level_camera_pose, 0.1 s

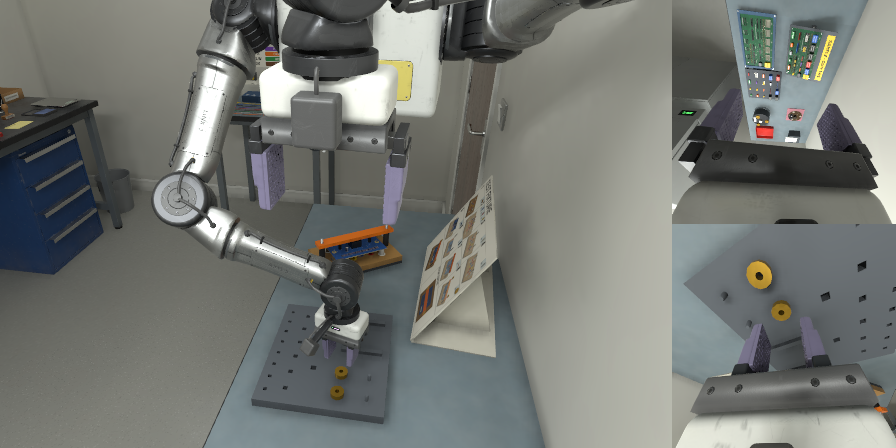R 12 695 688, 0 100 1, -90 -1 43, 39. L -4 173 351, 0 100 0, 97 0 -24, 94. Base. Camera 779, 0 50 87, 100 0 0
R503674422500600501410499543039 L499543338500600500597500476094 B500500500

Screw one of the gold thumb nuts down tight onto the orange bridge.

R503678421500600500409500542039
